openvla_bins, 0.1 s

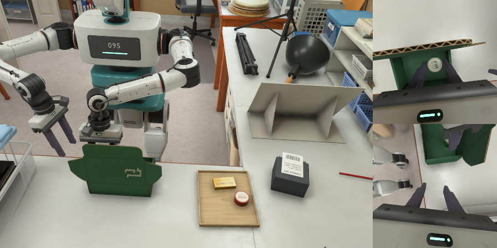R -431 82 1076, 17 78 61, -31 63 -72, 56. L -282 153 1035, -4 88 48, -100 -5 1, 51. Base. Camera 871, 4 -78 -62

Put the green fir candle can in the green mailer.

128 128 128 128 128 128 112 128 128 128 128 128 128 94 128 128 128
